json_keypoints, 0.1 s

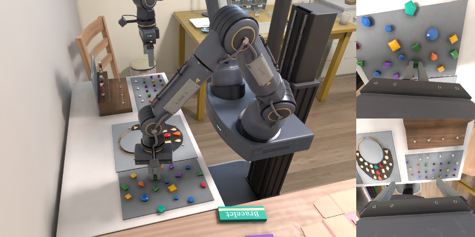R 408 -178 1034, 0 0 -100, 0 -100 0, 110. L 475 247 820, 0 0 -100, 98 -22 0, 11. Camera 555 830 1497, -21 -77 -61, -97 26 0
{"right": {"points": [408.5, -178.3, 1154.4, 408.2, -113.2, 1034.4, 408.2, -243.2, 1034.4]}, "left": {"points": [474.5, 247.6, 940.5, 490.1, 244.1, 820.5, 459.6, 250.9, 820.4]}}

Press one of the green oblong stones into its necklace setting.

{"left": {"points": [474.5, 247.9, 946.7, 484.6, 245.6, 826.7, 465.1, 250.0, 826.7]}}
